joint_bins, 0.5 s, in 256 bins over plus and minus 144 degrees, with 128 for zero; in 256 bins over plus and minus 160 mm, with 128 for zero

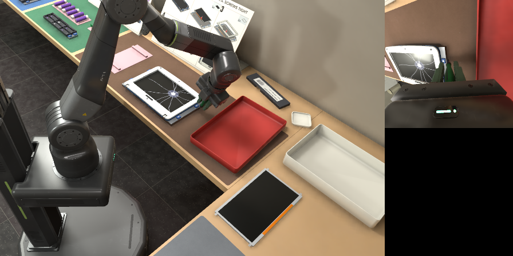R joints -19 35 82 22 72 -31, 492 169 50, -23 30 -92, 61 -70 -38, 23. Torso joints 348. Base. Camera 370 -765 900, 7 69 -72, 100 -4 5

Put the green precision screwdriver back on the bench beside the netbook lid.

128 127 127 128 129 128 53 128 128 128 128
